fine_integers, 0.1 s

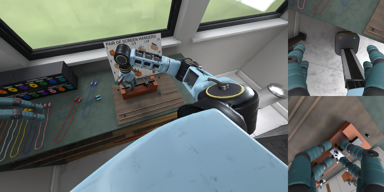R 465 -186 145, 1 0 -100, 89 45 1, 14, tips 18 -15 131, 19 15 131, -19 15 131, -19 -14 131. L 360 199 379, 0 0 -100, 0 -100 0, 112, tips 19 66 131, 19 -66 131, -19 -66 131, -19 66 131. Base. Head -36 58. Camera 109 -40 629, 42 -31 -85, -59 -81 0
46467,-18630,14533,16420,26652,37,1426,1836,-1529,13128,1857,1517,13116,-1857,1471,13085,-1857,-1415,13088,36030,19938,37934,31402,13,-35,11170,1855,6611,13104,1857,-6606,13105,-1857,-6606,13105,-1857,6615,13101,0,0,0,-6325,10194

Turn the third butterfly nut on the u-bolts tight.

45580,-19629,14879,5918,30772,-41,1416,1835,-1524,13130,1857,1509,13121,-1857,1433,13073,-1857,-1514,13133,36054,19922,37928,31413,12,-33,11170,1855,6611,13104,1857,-6606,13105,-1857,-6606,13105,-1857,6615,13101,-2,-5,-1,-6323,10194
